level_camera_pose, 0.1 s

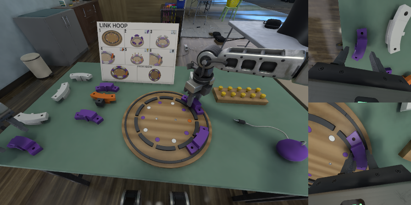R 176 381 360, 0 100 0, 85 0 52, 35. L -459 353 171, 0 100 0, 25 0 97, 61. Base. Head 2 47. Camera 418, 0 73 68, 100 0 0
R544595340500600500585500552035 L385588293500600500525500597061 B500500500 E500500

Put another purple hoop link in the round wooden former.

R544596340500600501585500552025
